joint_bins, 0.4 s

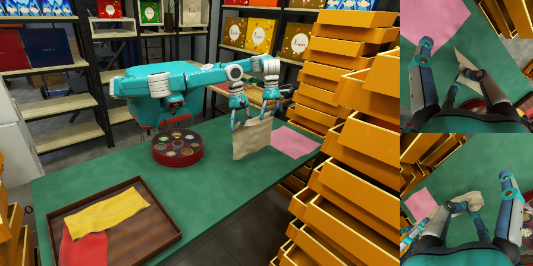R joints 113 15 -72 56 -91 85 52, 565 69 214, 34 9 -94, -91 -22 -35, 0, tips 0 -2 121, 75 0 122, 0 9 121, -76 0 122. L joints 103 63 -76 88 -84 87 49, 568 264 209, 26 0 -97, 97 3 26, 0, tips 0 0 122, 75 0 122, 0 -12 121, -75 0 122. Torso joints 315. Base. Camera 1097 -560 648, -68 52 -52, 59 81 4

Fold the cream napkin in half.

122 128 127 142 134 135 134 0 128 128 128 128 128 128 128 128 128 128 128 128 121 137 127 150 131 127 139 0 128 128 128 128 128 128 128 128 128 128 128 128 128 128 128 128
